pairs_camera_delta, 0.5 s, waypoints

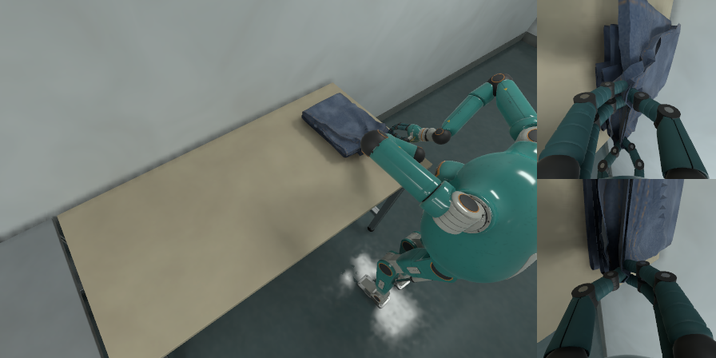R 611 -232 1507, -58 -20 79, -34 -82 -46, 0, tips 0 -8 146, 12 4 147, -12 5 147. L 489 -157 1435, -44 -26 86, -29 -87 -41, 0, tips 0 7 146, 12 -6 147, -12 -4 147. Base. Camera 1195, 3 -56 -83

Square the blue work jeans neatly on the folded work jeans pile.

R: position x=+1 y=+0 z=+3 rotation rx=+0.0 ry=+0.1 rz=+0.0 thumb thumb_x=+0 thumb_y=+32 thumb_z=-21 index index_x=+0 index_y=-25 index_z=-15 middle middle_x=+0 middle_y=-23 middle_z=-14 | L: position x=-1 y=+2 z=+1 rotation rx=+0.0 ry=-0.2 rz=-0.1 thumb thumb_x=+0 thumb_y=-32 thumb_z=-21 index index_x=+0 index_y=+26 index_z=-15 middle middle_x=+0 middle_y=+25 middle_z=-14 | base forward=+0 left=+0 turn_left=+0.0
